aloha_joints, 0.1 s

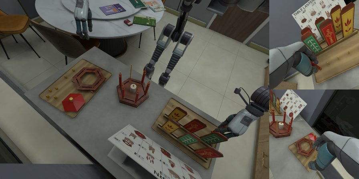R joints 136 87 -120 128 75 -50 21, 564 -361 252, 0 0 -100, 91 42 0, 56, tips 21 20 153, 33 96 154, 9 96 154. L joints 78 95 -87 115 52 -30 43, 532 557 75, 0 0 -100, -100 -1 0, 7, tips 21 -41 154, 34 -68 155, 9 -68 155. Torso joints 498. Base. Camera 970 216 704, -48 -24 -85, -57 81 9
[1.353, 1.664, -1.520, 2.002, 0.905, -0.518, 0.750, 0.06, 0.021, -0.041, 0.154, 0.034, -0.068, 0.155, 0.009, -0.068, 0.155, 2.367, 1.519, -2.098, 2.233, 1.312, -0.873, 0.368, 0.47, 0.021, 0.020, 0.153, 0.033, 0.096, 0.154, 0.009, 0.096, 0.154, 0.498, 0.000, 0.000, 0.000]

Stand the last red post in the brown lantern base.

[1.353, 1.664, -1.520, 2.002, 0.905, -0.518, 0.750, 0.00, 0.022, -0.047, 0.152, 0.033, -0.065, 0.154, 0.009, -0.066, 0.154, 2.367, 1.519, -2.098, 2.234, 1.312, -0.874, 0.368, 0.47, 0.021, 0.020, 0.153, 0.033, 0.096, 0.154, 0.009, 0.096, 0.154, 0.498, 0.000, 0.000, 0.000]
